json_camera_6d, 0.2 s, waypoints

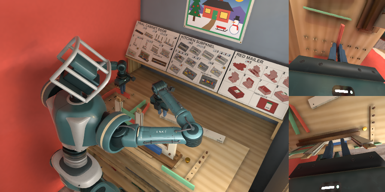R 100 95 1311, 13 66 74, 80 38 -48, 24. L -151 -31 1644, -2 79 61, -62 47 -63, 7. Base. Camera 1154, 3 -80 -61
{"right": {"position": [0.100, 0.095, 1.311], "rotation": [0.593, -0.648, 0.478, 0.795, 0.376, -0.476], "gripper": 0.024}, "left": {"position": [-0.151, -0.031, 1.644], "rotation": [0.784, 0.396, -0.479, -0.620, 0.469, -0.629], "gripper": 0.007}, "base": [0.000, 0.000, 0.000]}

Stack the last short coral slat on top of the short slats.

{"right": {"position": [0.100, 0.095, 1.311], "rotation": [0.592, -0.649, 0.478, 0.795, 0.375, -0.476], "gripper": 0.024}, "left": {"position": [-0.134, -0.027, 1.592], "rotation": [0.778, 0.393, -0.489, -0.627, 0.462, -0.627], "gripper": 0.000}, "base": [0.000, 0.000, 0.000]}
